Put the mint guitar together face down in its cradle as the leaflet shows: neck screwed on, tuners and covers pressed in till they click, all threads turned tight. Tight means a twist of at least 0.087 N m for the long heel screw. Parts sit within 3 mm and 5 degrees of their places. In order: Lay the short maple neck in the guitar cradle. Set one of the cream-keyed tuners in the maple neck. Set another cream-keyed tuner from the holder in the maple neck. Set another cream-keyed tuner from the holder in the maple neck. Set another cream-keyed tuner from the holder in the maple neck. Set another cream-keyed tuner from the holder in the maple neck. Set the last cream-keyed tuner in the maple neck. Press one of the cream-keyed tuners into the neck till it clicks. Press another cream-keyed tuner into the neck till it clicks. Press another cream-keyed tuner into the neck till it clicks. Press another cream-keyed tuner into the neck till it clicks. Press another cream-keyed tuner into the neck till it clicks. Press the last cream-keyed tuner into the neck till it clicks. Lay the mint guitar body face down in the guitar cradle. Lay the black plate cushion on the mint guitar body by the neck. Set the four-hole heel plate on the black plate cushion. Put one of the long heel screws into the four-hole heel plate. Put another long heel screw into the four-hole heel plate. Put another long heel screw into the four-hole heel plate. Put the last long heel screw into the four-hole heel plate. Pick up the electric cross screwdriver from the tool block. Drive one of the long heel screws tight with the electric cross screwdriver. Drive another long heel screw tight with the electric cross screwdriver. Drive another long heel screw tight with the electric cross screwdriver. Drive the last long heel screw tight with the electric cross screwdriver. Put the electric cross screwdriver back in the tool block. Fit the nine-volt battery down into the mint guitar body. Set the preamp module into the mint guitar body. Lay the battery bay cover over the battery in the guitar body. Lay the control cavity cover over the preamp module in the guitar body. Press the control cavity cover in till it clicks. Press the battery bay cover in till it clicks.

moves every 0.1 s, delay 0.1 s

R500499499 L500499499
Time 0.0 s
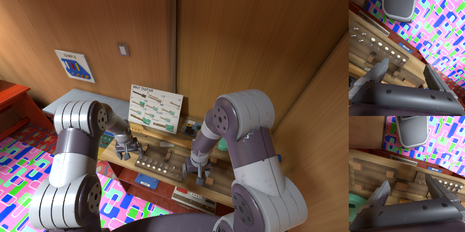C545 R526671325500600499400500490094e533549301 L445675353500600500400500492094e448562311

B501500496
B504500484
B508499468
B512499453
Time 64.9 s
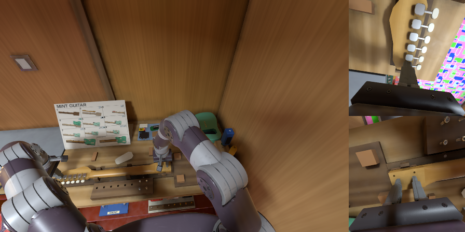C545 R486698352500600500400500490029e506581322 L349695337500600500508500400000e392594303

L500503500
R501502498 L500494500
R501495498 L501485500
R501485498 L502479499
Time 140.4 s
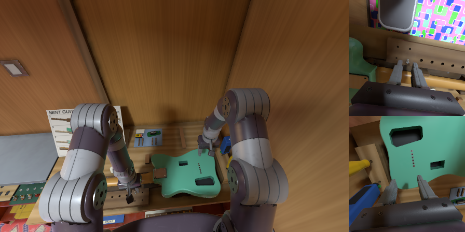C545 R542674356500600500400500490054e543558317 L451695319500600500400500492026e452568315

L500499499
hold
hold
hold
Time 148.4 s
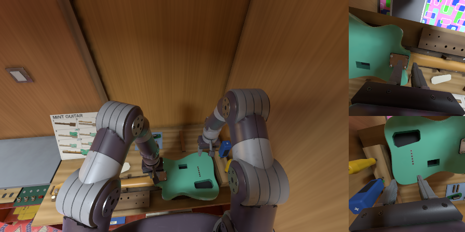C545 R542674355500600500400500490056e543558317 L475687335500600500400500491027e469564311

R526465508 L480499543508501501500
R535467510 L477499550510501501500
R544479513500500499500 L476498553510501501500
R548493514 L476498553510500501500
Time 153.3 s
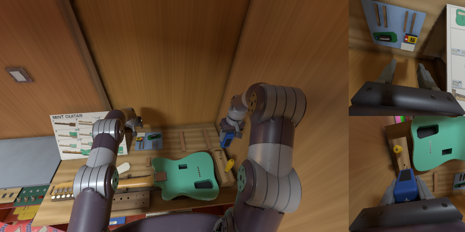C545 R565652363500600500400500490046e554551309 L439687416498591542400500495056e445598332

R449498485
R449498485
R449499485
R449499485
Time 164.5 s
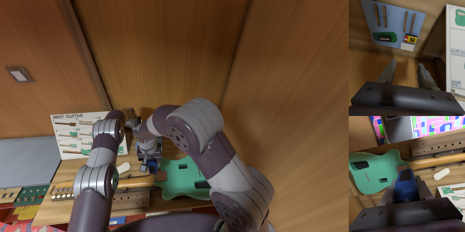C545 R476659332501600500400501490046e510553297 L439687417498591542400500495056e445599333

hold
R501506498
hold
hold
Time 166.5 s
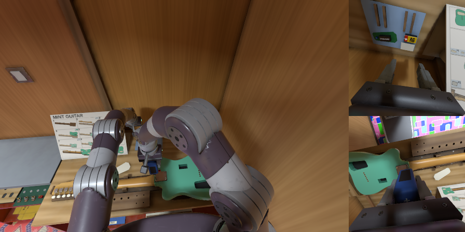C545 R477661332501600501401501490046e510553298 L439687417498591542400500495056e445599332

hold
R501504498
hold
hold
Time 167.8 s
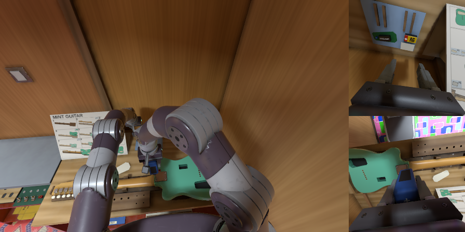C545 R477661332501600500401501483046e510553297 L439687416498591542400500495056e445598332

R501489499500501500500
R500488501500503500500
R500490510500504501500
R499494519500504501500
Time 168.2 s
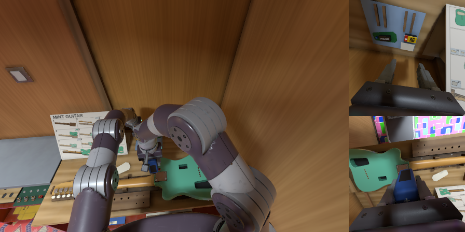C545 R477657332501600500401501485046e511552296 L439687417498591542400500495056e445598332

R499498521500503500500
R499500518501503500500
R500501510
R501502502
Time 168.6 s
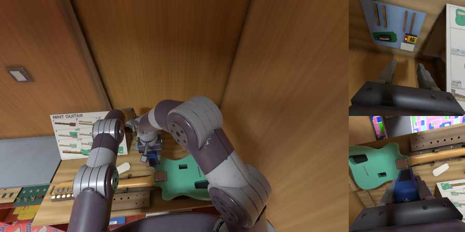C545 R476656340501600499401501490046e511554300 L439687416498591542400500495056e445599332

R501502499
R501502499
R501502499
R501503499
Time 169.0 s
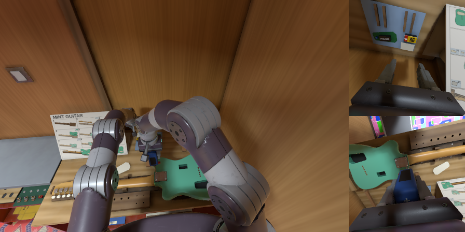C545 R476658341500600500400500490046e511555302 L439687417498591542400500495056e445598332

R500503499
R501503498
hold
hold
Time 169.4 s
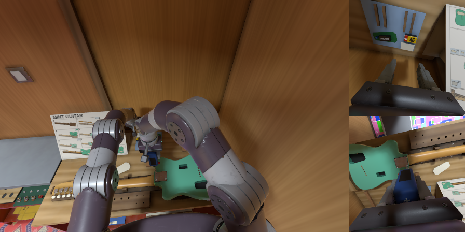C545 R476659342500600501400500490046e510556302 L439687417498591542400500495056e445599332

R501504499
hold
hold
R501504498
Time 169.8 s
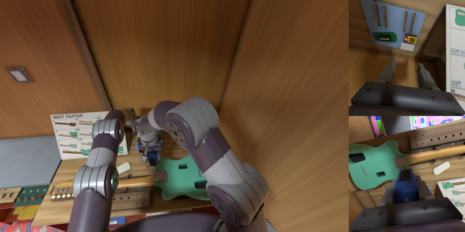C545 R476659342500600500400500490046e510556302 L439687417498591542400500495056e445599332

hold
R501504498
R501505498
hold
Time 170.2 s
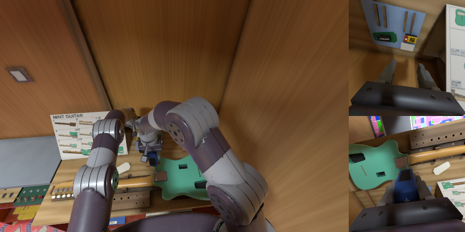C545 R476659342500600500400500490046e510556302 L439687417498591542400500495056e445599332

hold
hold
R502505498
hold
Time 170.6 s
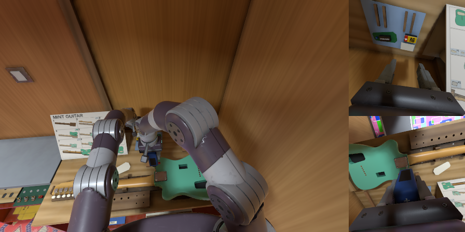C545 R476660342500600501400501490046e510556302 L439687417498591542400500495056e445599332

R501505498
hold
R501505498
hold
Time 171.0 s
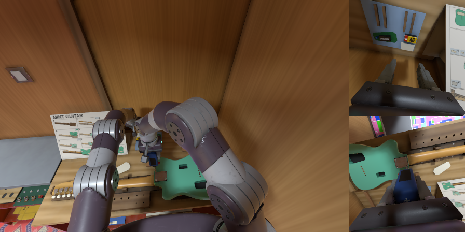C545 R476660342500600501400500490046e510556303 L439687417498591542400500495056e445599332

R502505498
hold
R501505498
R501505498
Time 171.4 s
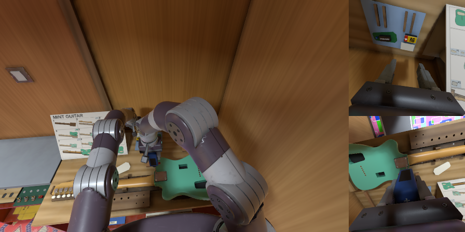C545 R476660342500600501400500490046e510556303 L439687417498591542400500495056e445599332

R501505498
hold
R501505498
R501505498
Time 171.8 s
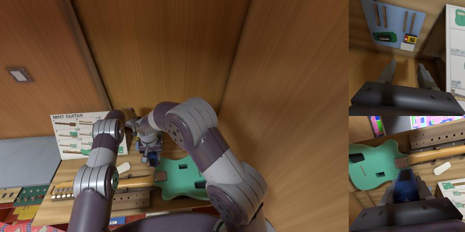C545 R476660342500600501400501490046e510556303 L439687417498591542400500495056e445599332

hold
R502505498
hold
hold
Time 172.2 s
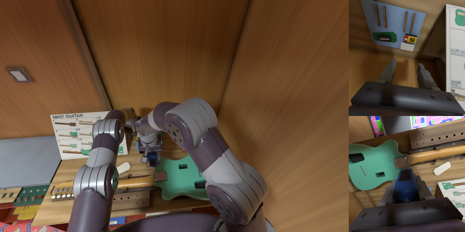C545 R476661342500600500400500490046e509557303 L439687417498591542400500495056e445599332

hold
hold
hold
R501504498
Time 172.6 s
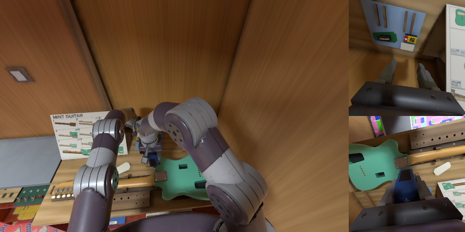C545 R476661342500600501401500490046e510557303 L439687417498591542400500495056e445599332

hold
hold
hold
hold
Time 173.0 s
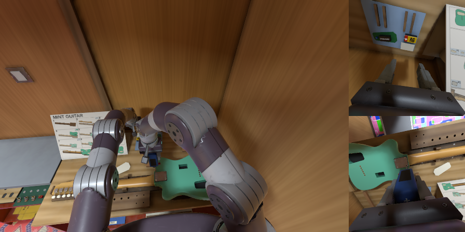C545 R476661342500600501401500489046e509557303 L439687417498591542400500495056e445599332

hold
hold
hold
R501502498499499500500
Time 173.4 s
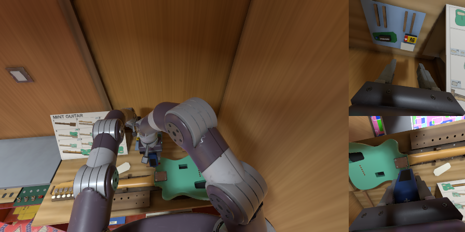C545 R476661342500600501401500488046e509557303 L439687417498591542400500495056e445599332

R501500498499496500500
R501498498499496500500
R502496498500496500500
R502494498
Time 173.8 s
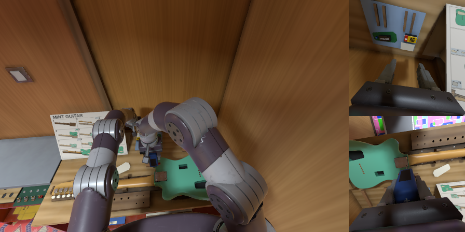C545 R476661341500600500401500484046e510557302 L439687417498591542400500495056e445599332

R501491498
R500488499500502500500
R502487498500503500500
R509491494500503500500
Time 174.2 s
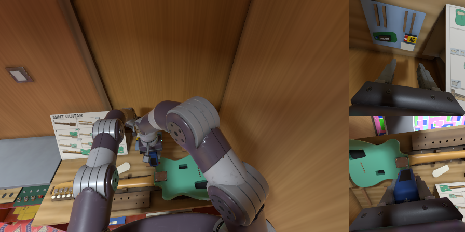C545 R476658341500600500401501483046e510555301 L439687417498591542400500495056e445598332

R517495490500502500500
R524497486500503500500
R527498484500503500500
R523498486500502500500
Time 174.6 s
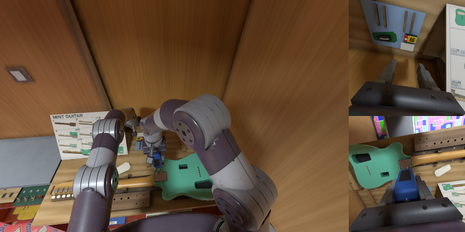C545 R482656338500600500401500488046e515551298 L439687416498591542400500495056e445598332

R517499489499502499500
R509501494
R503503498
R501503499
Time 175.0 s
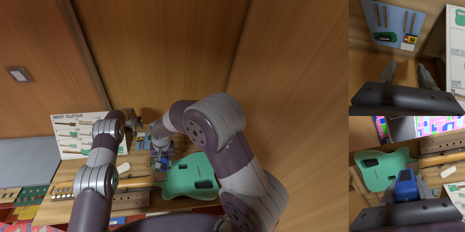C545 R489656333501600500400501490046e518549296 L439687417498591542400500495056e445599332

R500502499
R501502498
R501503499
R501503499
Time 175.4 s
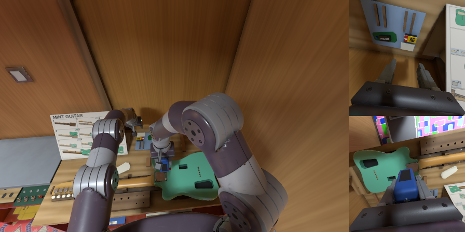C545 R490658333501600499400501490046e518549296 L439687417498591542400500495056e445599332

R501503498500500500500
hold
hold
R501504499
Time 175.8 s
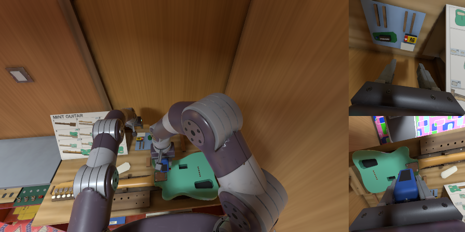C545 R489659334500600500400500490046e518550297 L439687417498591542400500495056e445599332

hold
hold
R501504498
R501504498
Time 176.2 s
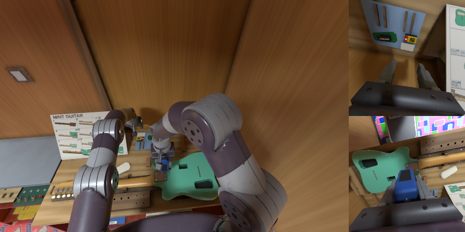C545 R489659334500600500400500490046e518550297 L439687417498591542400500495056e445599332

R501505499
hold
hold
R501505498
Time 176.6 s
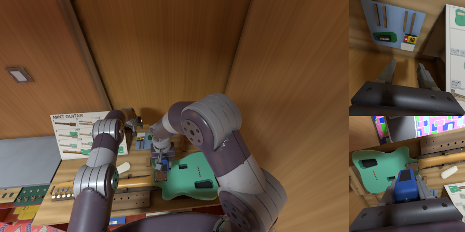C545 R489659334500600500400500490046e518550298 L439687417498591542400500495056e445599333

hold
hold
R501505499
hold
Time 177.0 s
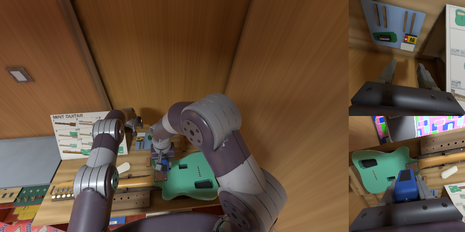C545 R489660334500600500400500490046e517550297 L439687417498591542400500495056e445599332

hold
R501505498
hold
hold
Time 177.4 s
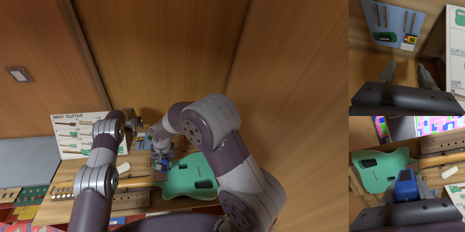C545 R489660334500600500400500490046e517550298 L439687417498591542400500495056e445599332

R501505499
hold
R501505498
R501505498
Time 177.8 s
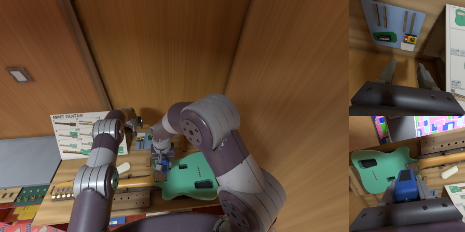C545 R489660334500600500400500490046e517550298 L439687417498591542400500495056e445599332

hold
R501505499
hold
hold
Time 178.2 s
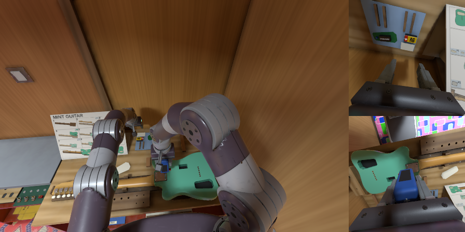C545 R489661334500600500400500490046e517551298 L439687417498591542400500495056e445599333

R501505498
hold
hold
hold
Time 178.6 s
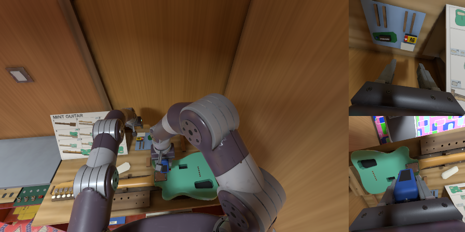C545 R489661334500600500400500490046e517551298 L439687417498591542400500495056e445599333

hold
hold
R501504499
hold
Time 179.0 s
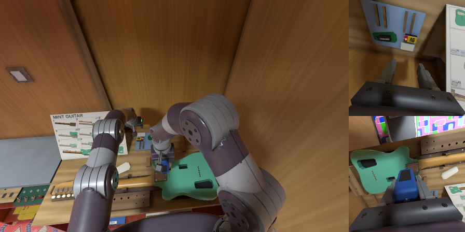C545 R489661334500600500401500490046e517551298 L439687417498591542400500495056e445599332

hold
hold
hold
hold
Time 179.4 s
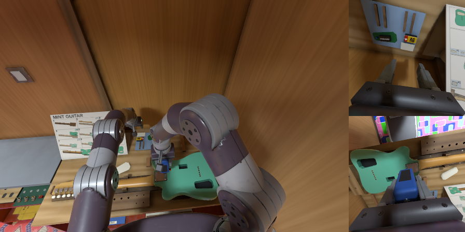C545 R489661334500600500401500488046e517551298 L439687417498591542400500495056e445599333

R501502498500499500500
R501500498500496500500
R501498498500496500500
R501496498500496500500
R501493498
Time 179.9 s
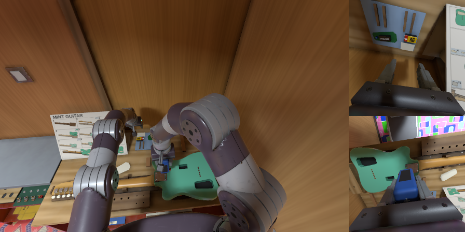C545 R489661333500600500401500485046e517551297 L439687417498591542400500495056e445599332

R501491499
R500489499500502500500
R502488500500503500500
R514490505
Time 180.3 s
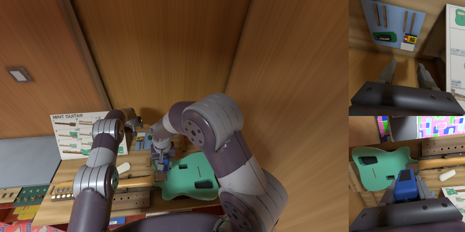C545 R489658333500600500401500484046e518549296 L439687417498591542400500495056e445598332

R529494511500501500500
R541497516
R548498518
R551498519501501499500
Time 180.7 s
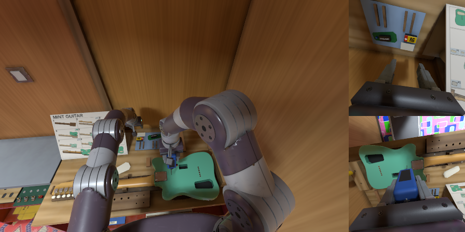C545 R500656338500600500401500485046e524547297 L439687417498591542400500495056e445599332

R551499519501502499500
R551499519
R551499520
R551499520500501499500
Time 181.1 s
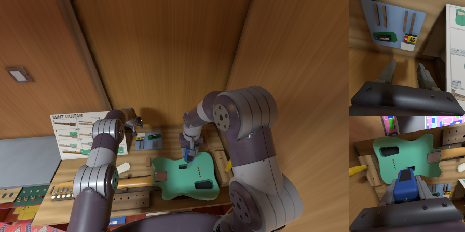C545 R521656346500600500401500487046e534547300 L439687417498591542400500495056e445598332

R551499520
R551499519501501499500
R550499519
R550499519501501500500
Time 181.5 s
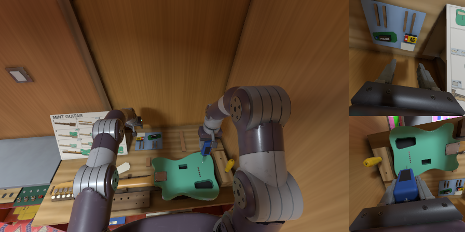C545 R540656354499600499401499488046e544549305 L439687416498591542400500495056e445598332

R550499519500501500500
R546499518500501499500
R540501515
R527506510501501499500
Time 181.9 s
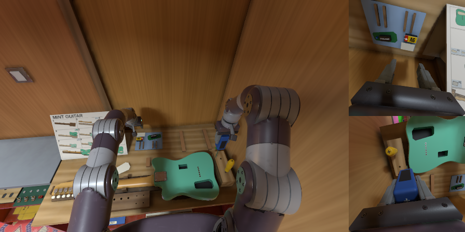C545 R563656363499600499401499489046e554554311 L439687416498591542400500495056e445598332

R514511505
R505508501
hold
hold
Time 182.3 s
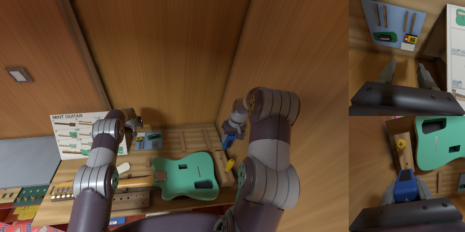C545 R571660366499600500400499490046e558558314 L439687416498591542400500495056e445598332

hold
hold
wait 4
R498498498
hold
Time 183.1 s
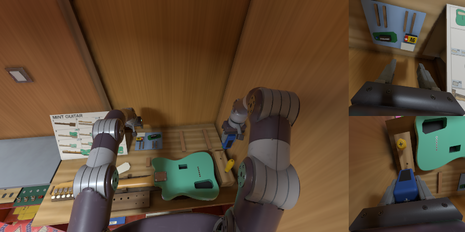C545 R571660366500600500400500490046e558558314 L439687416498591542400500495056e445598332

R498498499
hold
hold
R499501494
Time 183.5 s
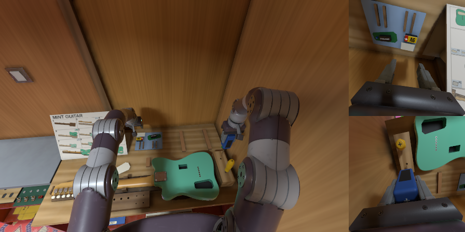C545 R571660366500600500400500490046e558558314 L439687416498591542400500495056e445598332

R498504490501500500500
R498505492
R499506496
R499507499
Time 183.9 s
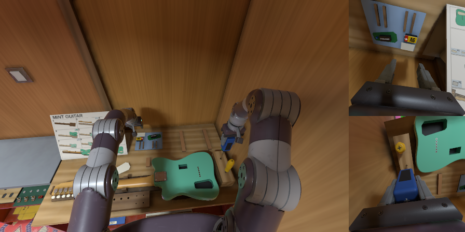C545 R570662364500600501400500490046e558557314 L439687416498591542400500495056e445598332

R500507500
R500505499
R499504499
hold
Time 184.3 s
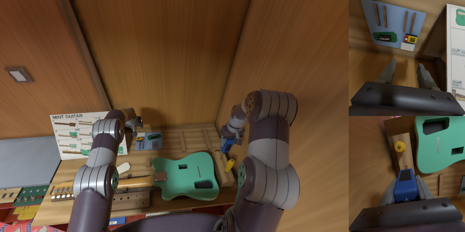C545 R570666364500600501400500490046e558559315 L439687416498591542400500495056e445599332

hold
hold
hold
hold
